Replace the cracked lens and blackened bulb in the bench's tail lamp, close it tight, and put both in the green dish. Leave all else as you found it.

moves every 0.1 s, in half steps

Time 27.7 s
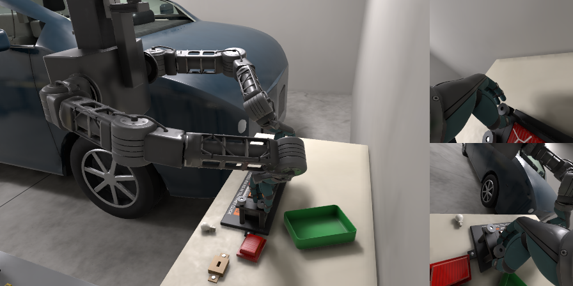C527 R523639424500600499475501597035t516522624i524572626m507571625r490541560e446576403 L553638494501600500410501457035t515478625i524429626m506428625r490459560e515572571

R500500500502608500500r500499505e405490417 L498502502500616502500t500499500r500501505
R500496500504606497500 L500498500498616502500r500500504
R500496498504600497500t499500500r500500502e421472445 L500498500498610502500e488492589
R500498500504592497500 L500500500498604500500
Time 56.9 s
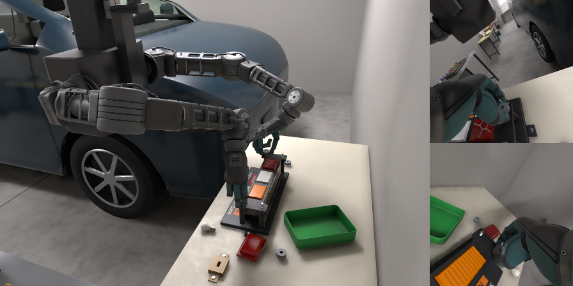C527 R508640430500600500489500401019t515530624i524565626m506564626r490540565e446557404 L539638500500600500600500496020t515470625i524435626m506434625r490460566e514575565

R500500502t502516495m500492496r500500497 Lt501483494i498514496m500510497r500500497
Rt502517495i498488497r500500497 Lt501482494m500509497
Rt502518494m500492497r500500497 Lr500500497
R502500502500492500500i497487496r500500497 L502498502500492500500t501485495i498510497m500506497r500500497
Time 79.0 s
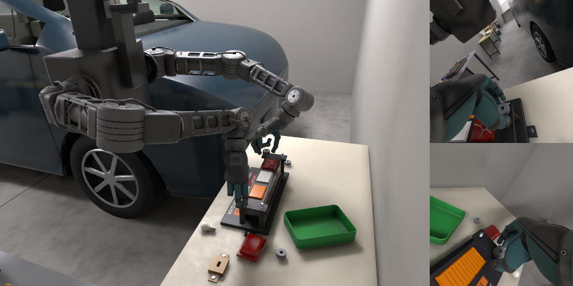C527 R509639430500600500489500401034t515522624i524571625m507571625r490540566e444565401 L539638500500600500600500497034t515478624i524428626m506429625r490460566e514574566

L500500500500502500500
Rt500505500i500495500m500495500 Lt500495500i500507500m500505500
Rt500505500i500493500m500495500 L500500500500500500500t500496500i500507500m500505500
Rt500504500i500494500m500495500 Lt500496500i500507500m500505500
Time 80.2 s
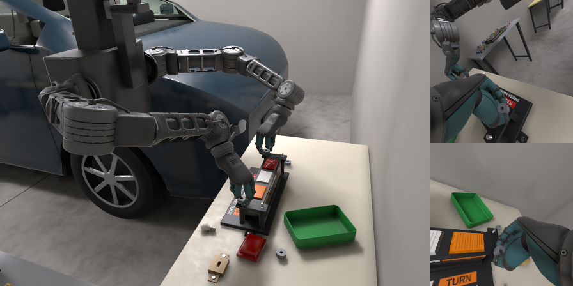C527 R509639430500600500563500423019t516529624i524563625m507563625r490540561e432561391 L539638500500600501573499569019t514471624i524439626m506437625r490460561e514573585

R500498498498390500500r500501497 L500500500500394500500r500500497
R502498498500396500500e420494461 L502500500500400500500
R502498498500402500500 L500500500498410500500i499508497r500499497
R502498498500412500500r500501498 L502500502500420498500e485458538
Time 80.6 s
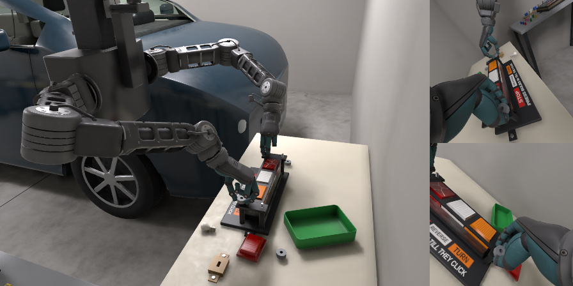C527 R509639430499600500599501485019t516529624i524563626m507563625r490541558e416560383 L539638500500600500513500599019t515471624i524439626m506437625r490459558e510568601

R502500498500420500500 L502500502500426498500
R502500498500430500500 L500500502500434500500m500507497r500499499e491446509
R502500498500436500500m499494498r500501499 L500500502500438500500
R502500498500440500500 L500502502502440500500e497472496
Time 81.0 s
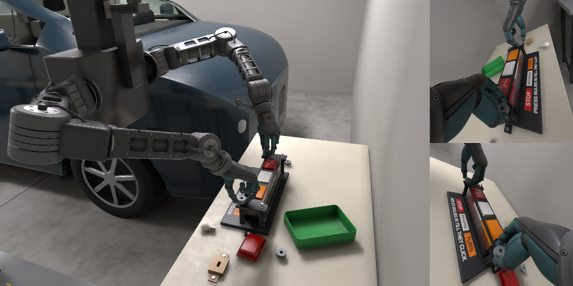C527 R509639430500600500594500534019t516529624i524563626m506563625r490543556e412558382 L539638500500600500467500594018t515471624i525438626m506437625r490458557e508558604

R502500498500442500500e502524498 L500502502502440500500r500499499
R501500496500440500500 L500502502500434500500
R501500496500434502500 L502500502500426500500
R502502498500428502500 L502500502500418500500
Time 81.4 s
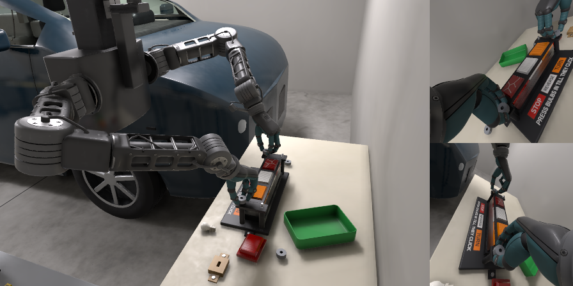C527 R509639430500600500569500572019t517529624i524564626m506563625r490543556e412564381 L539638500500600499427500568019t515470624i525438626m506436625r490457556e509557602

R502502498498418502500t498514496i498491497 L502500502502408500500e517506449
R502502498498410502500 L502500502502398500500
R502502500500400502500 L502500502502392500500e522506410
R500502500500394502500 L502500502502390500500
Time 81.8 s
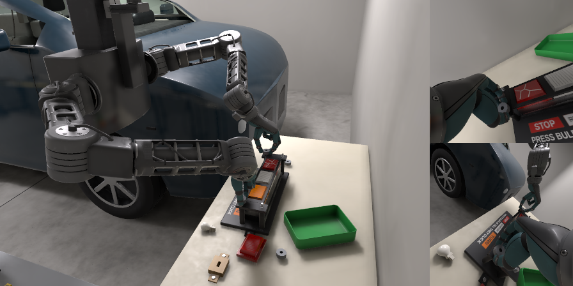C527 R509639430501600500510500599018t516530624i524564626m506563625r490543556e423571386 L539638500500600499400500503019t516471624i525438626m506437625r490457556e513559590

R500502500498390502500e591512556 L500500500502388500500e512512403
R500502502498390502500 L500500500502388500500
R500502502498388502500e589496570 L500498500502390500500e502524413
R498502502499404504500 L500498500502406498500
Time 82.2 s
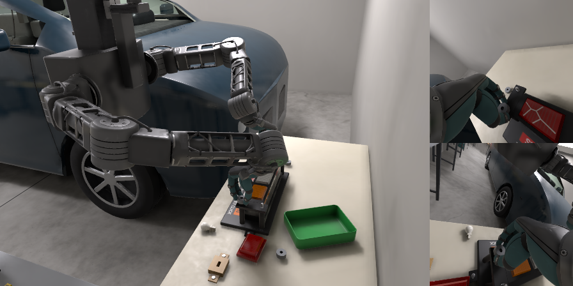C527 R509639430501600501437500578018t515530624i524564626m506563625r490543556e440573397 L539638500500600500427500431019t516471624i525439625m506437625r490457556e515563571

R498502500499446504500 L500500500502448498500
R498502500498482502500 L498500502500482500500t503486496
L498498502500498500500
hold
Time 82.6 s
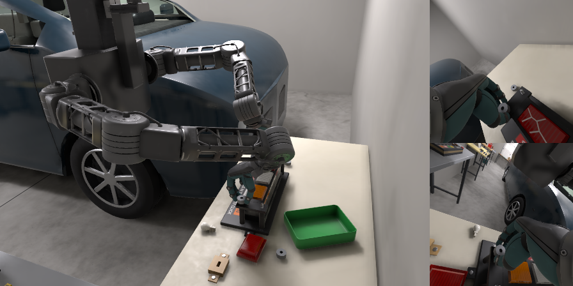C527 R509639430501600501426500568018t514530624i524564625m506563625r490543556e445572402 L539638500500600500439500421019t517472624i525439625m506438625r490457556e515565566

Rt500508498i499494498m500496498 L500500500t501491498i499505499m500503499
Rt500501500i500499500m500499500 L500500500500502500500t500498500i500501500m500501500
Rt500498500i500502500m500502500 Lt500502500i500498500m500498500
Rt500497500i500504500m500504500 Lt500504500i500496500m500496500
R498502500500516502500t500494500i500507500m500507500r500499501 L500500500500516500500t500506500i500491500m500492500r500501502
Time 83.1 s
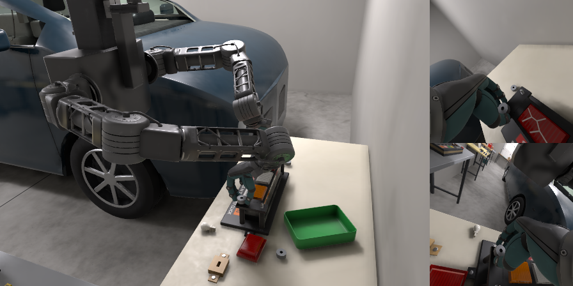C527 R509639430500600500426500568023t514528624i524566626m506565625r490543556e445572402 L539638500500600500438500422023t516474624i525436626m506435625r490457556e515565566

R500502502500556500500t501494500m500507500r500499505e467496468 L500500500500556500500t499506500i499492500r500501505e501480538
R500500500500592500500t501496500m500504500r500499505 L500500500500592500500t499502500r500503506
R498498498502610500500i500501500r500499505e420492435 L500500500500608502500r500502506e498474583
R498498500502612500500r500499505 L498500500500610502500r500501505e493476590
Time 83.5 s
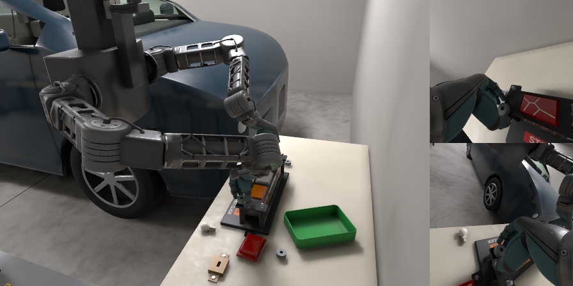C527 R509639430500600499472501596034t515522624i524572626m506572625r490542561e435572393 L539638500500600500406500466035t516478624i524429626m506429625r490460562e514561577

R500496500502610500500r500499504 L500500502498610500500
R500498500504606499500r500499503 L500500502498610500500r500500502e482490598
R500498500504600497500m501500500e429474468 L500500502500606500500
R500498500502590498500 L500500498500598500500r500500501
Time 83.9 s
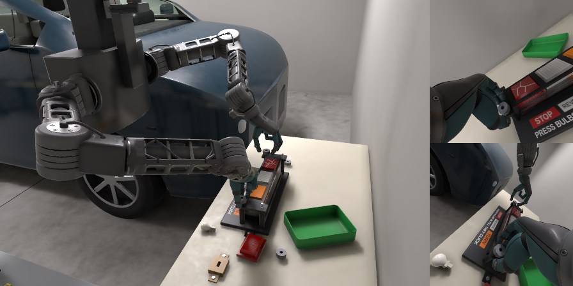C527 R509639430499600500546501589034t515522624i524572626m506572625r490540566e418568383 L539638500500600501409500542035t515478624i524428626m506429625r490460565e511558596

R500498500502580498500 L500500500498588502500
R500500502502572500500e475454495 L502500502498578502500
R501498504502564500500 L502500502498568502500
R500496502502558500500 L502500500500562500500
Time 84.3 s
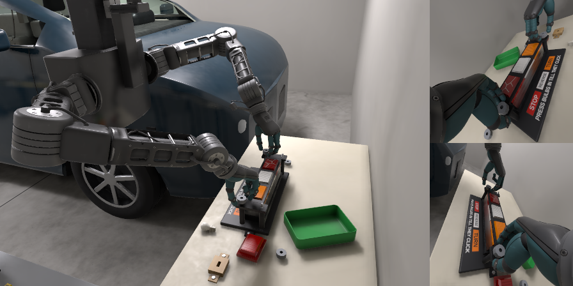C527 R509639430500600500585501553034t515522624i524572626m507571625r490540566e413559382 L538638500500600500447499585035t515478624i524428626m506429625r490460566e508557603

R500498500502556500500e498484502 L502498498500558500500
R500500500502558500500 L500498498498558500500e503530504
R500502500502562500500 L500500500500560500500
R502500500500570500500 L500502502500566500500
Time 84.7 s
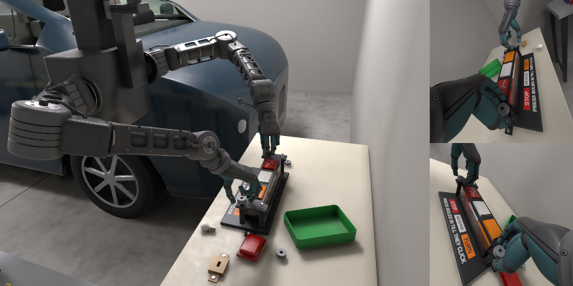C527 R509639430499600500599501515034t515522624i524572626m507571625r490540566e412557382 L539638500500600500485500599035t515478624i524428626m506429625r490460566e509562604

R502500500500580500500e532506510 L500500498500574500500
R504498501500590498500 L500500498500582500500
R502498502502598498500e563500527 L500498498500590500500
R500500500502606500500 L498500500498598500500
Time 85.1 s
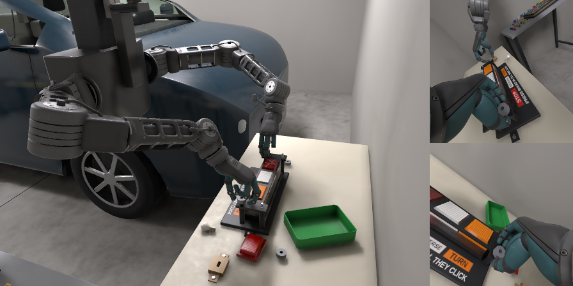C527 R509639430500600500589500454034t515522624i524572626m507571625r490540566e421558386 L539638500500600501541499591035t515478624i524428626m506429625r490460566e512570597

R500500500502610500500 L500498500498604500500e520522410
R500502502500612500500 L502500500500608500500
R502502502500612500500e581516555 L502500500502610500500
R498504500502610502500 L498504500502612500500e504492384
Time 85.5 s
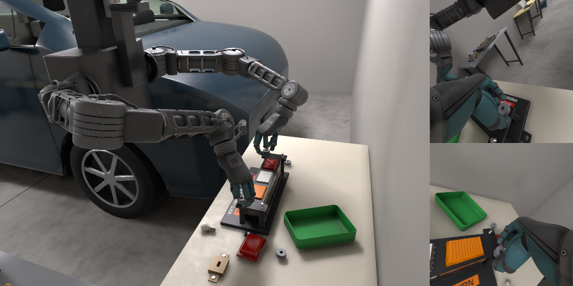C527 R509639430501600500530500405034t515522624i524572626m507571625r490540566e438560396 L539638500500600499593500538035t515478624i524428626m506429625r490460566e515575577

R498500500502590502500 L498500500502592500500
R498500502500550502500 L502498500502550498500
hold
hold
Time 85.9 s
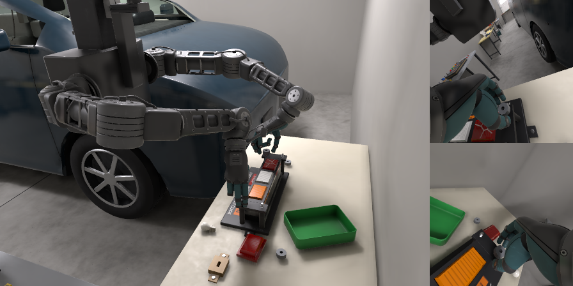C527 R509639430500600500489500401034t515522624i524572626m507571625r490540566e444563401 L539637500500600500600500497035t515478624i524428626m506429625r490460566e515573566

hold
R502500498500500500500t500504500i500494499m500495500 L500500498500500500500t500495500i500506500m500505500
L500500500500502500500
Rt500504500i500495500m500495500 Lt500495500i500506500m500505500
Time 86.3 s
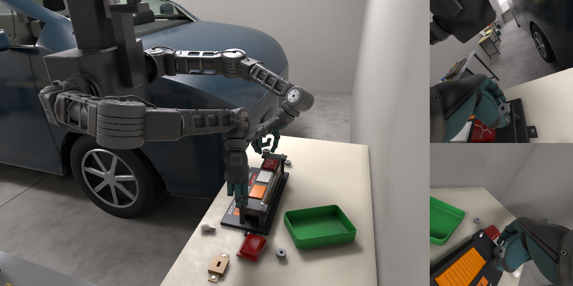C527 R509639430500600500489500401027t515525624i524567625m507568625r490540566e444564402 L539638500500600500600500496027t515475624i524433626m506432625r490460566e515573565

Rt500504500i500496500m500495500 L500500500500500500500t500496500i500506500m500505500
Ri500496500m500495500 Lt500501500i500506500m500505500
Rt500503500i500495500m500495500 Li500506500m500505500
Rt500499500i499500500m500499500 Lt500499500i500503500m500501500
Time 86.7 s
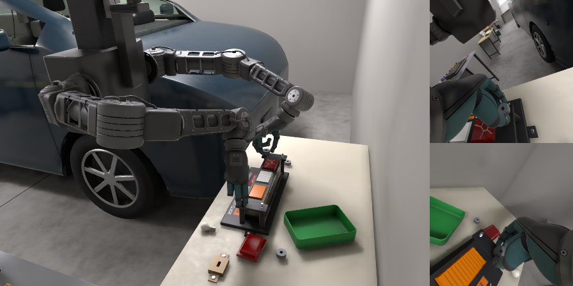C527 R509639430500600500489500401021t515527624i524563625m507564626r490540566e444563401 L539637500500600500600500496022t515475625i524438626m506437626r490460566e515573565

R500500500500492500500t500505499i499499500m499498499 L500500500500492500500t500491498i499504498m500501499r500500499
R500500500500456500500t501511497i499496498m499495497r500500497 L502502502500454500500t501485497i499506498m500503498r500500497
R500500500500416500500t501515496i499494498m499493497e454476462 L500502502500416500500t501483495i498508497m499506497e503498580
R500500500498394500500r500500497 L500500500500394500500t502485496r500500497
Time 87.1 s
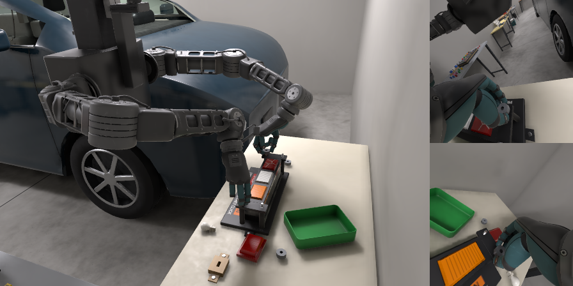C527 R509639430500600500519500402019t516529624i523563625m506563625r490540564e440561397 L539638500500600500597500526019t514472624i524439626m506437625r490460564e515573573

R500498500498390500500i499494498r500500497e426478450 L500500500500390500500r500500497e489488607
R500498498500390500500t500514496 L500500500500390500500
R500498498500390500500r500500497e412492450 L500500500500394500500r500500497e481476596
R500498498500394498500r500501497 L500500500498400500500
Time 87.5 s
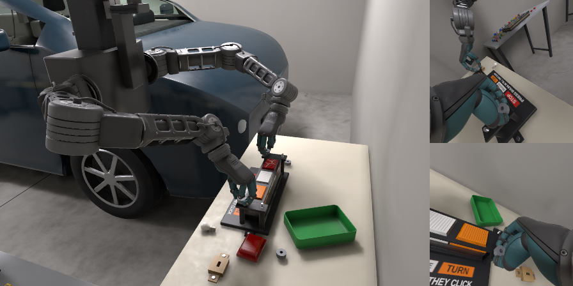C527 R509639430499600500583501444019t516529624i523563625m506563625r490540560e424558387 L539638500500600501551499586019t514472624i524439626m506437625r490460560e512570594

R500498498498400498500 L500500500498410498500t504486496r500499497
R501498496500412500500t499513497r500501498e449492481 L500502500500420498500e485454538
R501500496500422500500 L500502502500426500500
R501500496500430500500r500501498 L500502502500434500500r500499498
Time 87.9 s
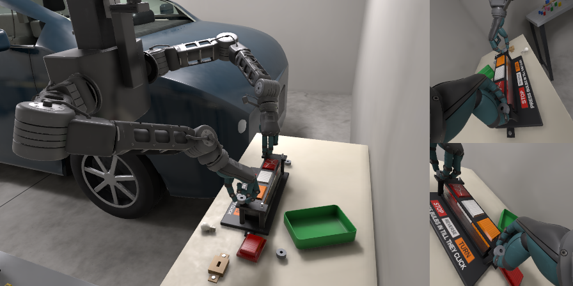C527 R509639430499600500600501506019t516529624i523563625m506563625r490541557e413557383 L539637500501600500494500600019t515471624i524438626m506437625r490459557e509561603

R501500496500438500500 L500502502500440500500
R503500495500444500500 L500502502502442500500
R504498497500446500500e493534493 L500502502502442502500
R503500495500444500500t498513496r500501500e497558492 L500502502500440500500
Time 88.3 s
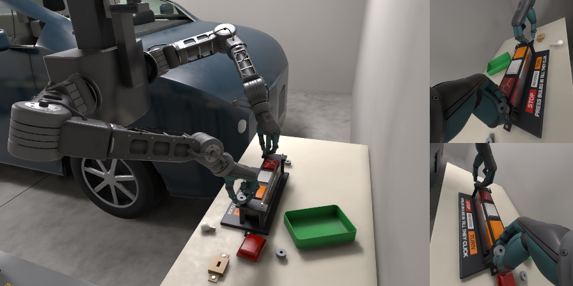C527 R509639430500600499588500547019t516529624i523563625m506563625r490542556e412559382 L539637500500600500454500589019t515471624i524438626m506437625r490458556e508553602

R501500496500438502500 L500502502500430500500
R501500496500428502500 L502502502502420500500t503487497i498510497m500507498r500499500
R504502497500420502500 L502502500502408500500
R502502498500412502500t496512496i499492498 L500502500502400500500
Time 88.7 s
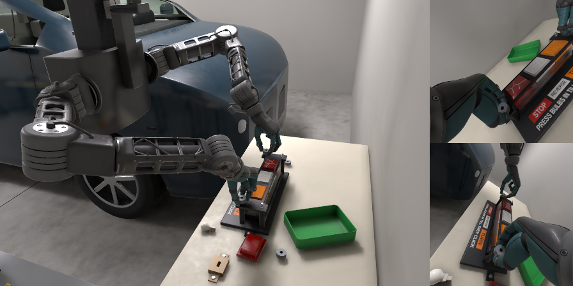C527 R509639430500600499554501584019t516530624i524564625m506563625r490543556e416568382 L539637500500600500414500552019t516471624i524438626m506437625r490457556e510555597

R502502498500404502500e571526528 L500502502500394500500e520508416
R502502500500396502500 L500502502502390500500
R502498500500390502500e592512553 L500500500502388500500e514512399
R502496502500388502500 L500496500502388500500
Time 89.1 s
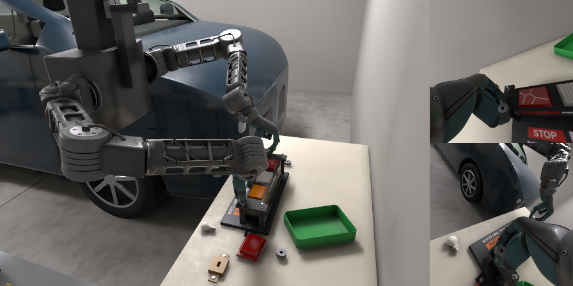C527 R509639430501600500485500599019t513530624i524563625m506564625r490543556e431573390 L539637500500600499403500478019t516472624i523438626m506438625r490457556e514557580

R502496502498390502500e586496566 L500494500502388500500t500486496e503524409
R502494502498400502500t501512497i499494499m500491497e576484564 L498494500502400500500
R503492504498438502500 L498494498502438500500
R503496504500476502500 L500498500
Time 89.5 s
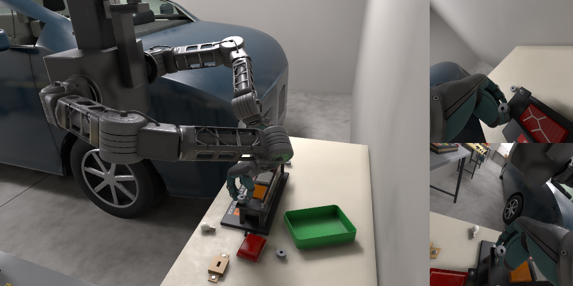C527 R509638430501600500428500569019t513530624i524563625m506564626r490543556e445571401 L539636500500600500437500422019t516472624i523438626m506438625r490457556e514562566

R500498502500496502500
hold
R500494502t501508498i499497498m500494497 L500496500
R500478502t502509498i499496499 L500480500
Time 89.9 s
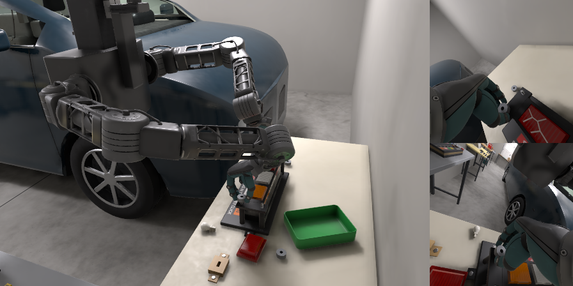C527 R509637430500600500426500568019t513529624i524562625m506564626r490543556e445571402 L539636500500600501438500422019t516472624i523438626m506438625r490457556e514562565

R500464498500504500500t502508498i499497499m500494498 L503464504500502500500
R500466484500520500500 L507464517500514500500
R497478466500540500500 L513480533498532500500e500476557
R494498444500570500500 L522506555498560500500e497480593
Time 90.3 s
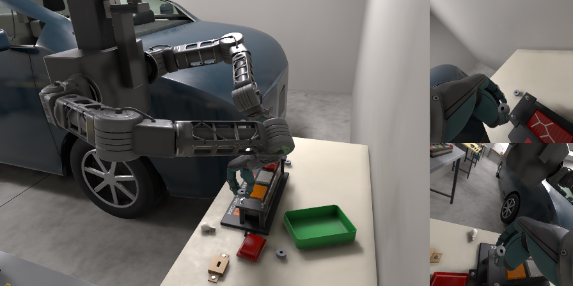C527 R509631427500600500437500577019t514529624i523563625m506564626r490543556e442569398 L540630503500600500430500429019t515472624i523438626m506438625r490457556e514558572

R492516428502592500500 L526534569500576500500e492492616
R488532419502604500500 L524568567500570500500e489514609
R490540419502606500500t501511497i499495498m500493497 L518590554500554500500e490530582
R490548417500606500500t502512497 L514592540500542500500e492534554
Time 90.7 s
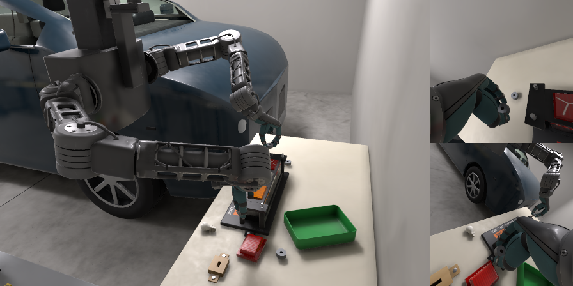C527 R507637411500600500502500600019t514529624i523562625m506564625r490543556e424571386 L545642516500600500405500469019t515472624i523438626m506438625r490457556e512560592

R492550418500606500500t502513496i499494498m500492497e410506462 L512578529500534500500
R493552420500606498500e415502470 L509560519500522500500
R493552420502602498500e420500477 L506546513500510500500
R491554424502596498500e435500485 L503538506
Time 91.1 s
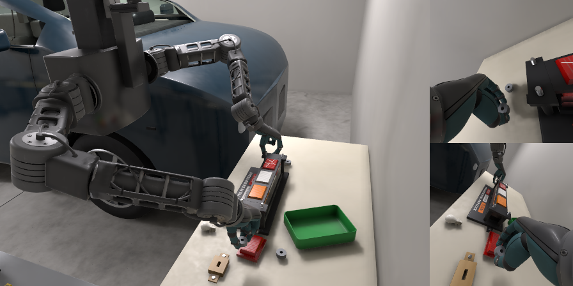C527 R506648395499600500570501571019t514529624i523562625m506564625r490543556e407572380 L546656521500600501401500486019t515472624i523438626m506438625r490457556e511565597

R493550434500584498500e460496492 L500530502
R497542454500560498500 L502514500498500498500
R500538474500536498500 Lt500486496i499509497
R498536488498516500500 L500502502500500500500
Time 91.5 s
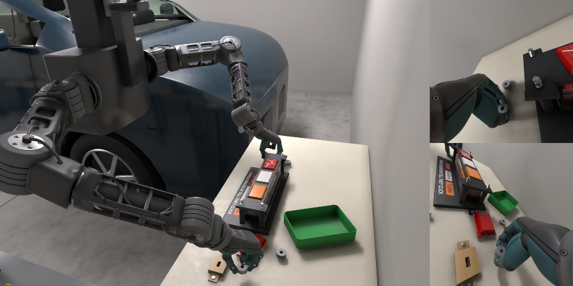C527 R505657384500600501595500533019t514529624i523562625m506564625r490543556e401572379 L547660521500600500401500487019t515472624i524438626m506438625r490457556e512566596

R499532496498506500500t501508498i500497499m500494498
hold
R500506502
hold
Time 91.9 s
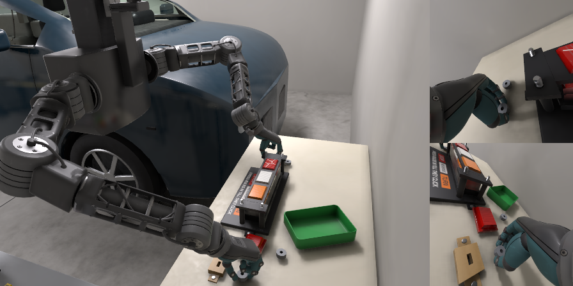C527 R505661384500600500595500530019t514529624i524562625m507564625r490543556e402573379 L547660521500600500401500486019t514472624i524439625m506438625r490457556e512566596

hold
hold
Rt502509498m499495498 Li499507498
Rt501504499i500499500m500497499 Lt501493499i499503499m500502499
Rt500499500i500501500m501500500 L500502500500502500500t500501500i500499500m500499500
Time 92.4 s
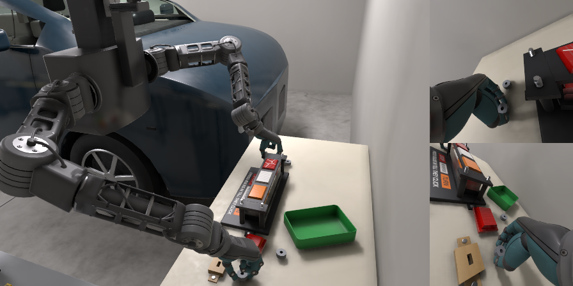C527 R505661384500600500595500530020t515528624i524563625m506564625r490543556e402573379 L547660521500600500401500487020t514473624i524438626m506438625r490457556e512566596

Rt499498500i500502500m500503500 Lt500503500i500498500m500498500
R500496500t499496500i500504500m500505500 L500498500500500500500t500504500i500496500m500496500
R498476500t500489500i500512500m500513499r500499503 L498476498t500511500i500486500m500487500r500501503
R496456503500502500500i500512500m500512500r500498506 L499448496t501521500i500476500m500477500r500501505
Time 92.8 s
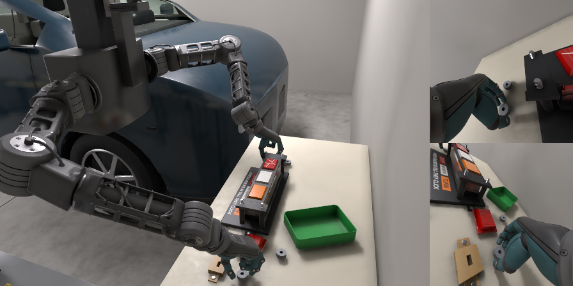C527 R504658384500600500595500530036t514521624i524571625m507573625r490542558e402572379 L546657521500600500401500487038t514481625i524428626m506428625r490458557e512565597

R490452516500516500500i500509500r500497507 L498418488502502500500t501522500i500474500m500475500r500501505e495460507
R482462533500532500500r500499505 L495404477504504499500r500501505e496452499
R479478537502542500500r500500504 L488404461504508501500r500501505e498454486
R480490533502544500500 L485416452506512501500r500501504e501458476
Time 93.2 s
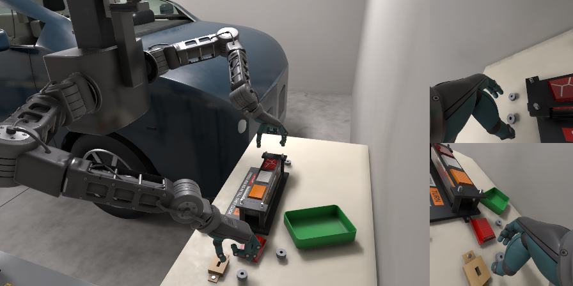C527 R501651390500600500600500508047t515516624i524577625m507578625r490541565e396566378 L545638515500600502400500491078t515500625i524407626m506407625r490459564e511557597

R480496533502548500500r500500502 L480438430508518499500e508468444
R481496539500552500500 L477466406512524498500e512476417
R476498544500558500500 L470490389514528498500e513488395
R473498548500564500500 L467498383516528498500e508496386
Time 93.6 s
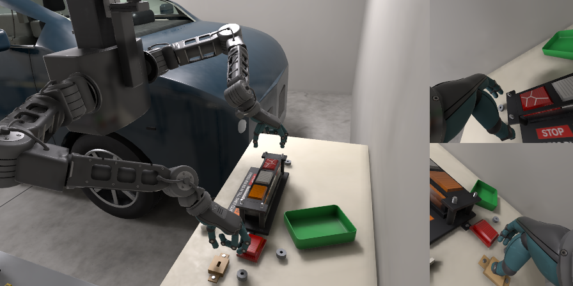C527 R496651398499600500595501470047t515516624i524577625m507578625r490541566e394566377 L540631496502599511400502508078t515500624i524407626m506407625r490459566e513552582

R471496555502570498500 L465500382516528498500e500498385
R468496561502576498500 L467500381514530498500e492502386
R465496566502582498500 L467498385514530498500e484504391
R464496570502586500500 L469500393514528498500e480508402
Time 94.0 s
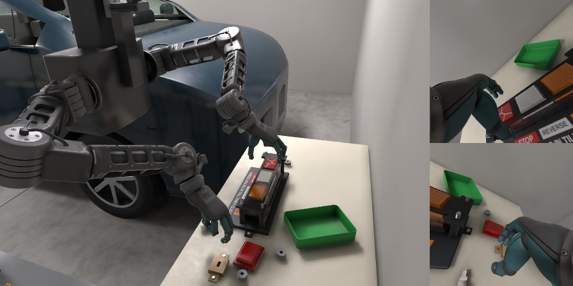C527 R489650411501600500565500424047t515516624i524577625m507578625r490541566e401568378 L534631472507597521404500529078t515500625i524407626m506407625r490459566e512552558

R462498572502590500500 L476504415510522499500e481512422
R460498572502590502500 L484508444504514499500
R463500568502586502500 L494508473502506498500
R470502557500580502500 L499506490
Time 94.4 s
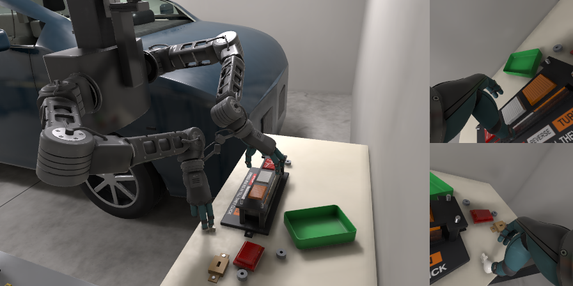C527 R481649424501600500509500400047t515516624i524577625m507578625r490541566e420572384 L531632462510596525407500537078t515500625i524407626m506407625r490459566e509554545

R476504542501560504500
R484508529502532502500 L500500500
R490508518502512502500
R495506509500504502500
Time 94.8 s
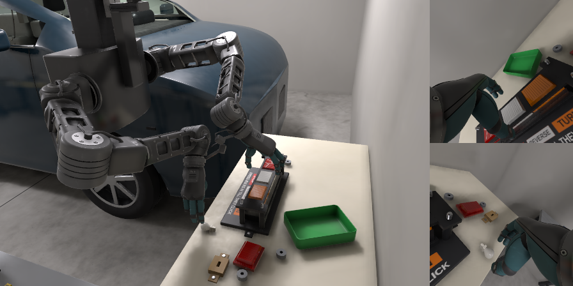C527 R478650430500600500487500401047t515516624i524577625m507578625r490541566e427576388 L531633461510597524407500537078t515500625i524407626m506407625r490459566e508554545

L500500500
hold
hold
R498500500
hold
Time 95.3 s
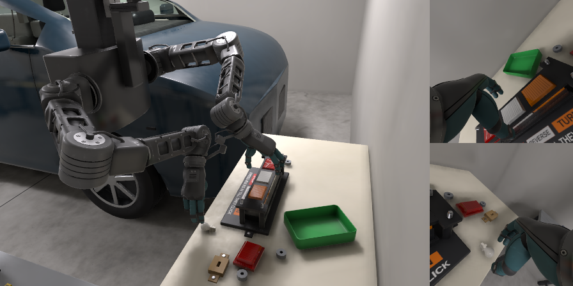C527 R478650430500600500487500401047t515516624i524577625m507578625r490541566e427577388 L531633461510597524407500537078t515500625i524407626m506407625r490459566e508554545

hold
hold
R507514493500504500500t500505501i500496501m500495500 L502526498t500495500i500503500m501505500
R513530490500506500500 L503552495500502500500
R511538490500506500500t500505500i500495500m500495500 L502564498i500503500m500505500
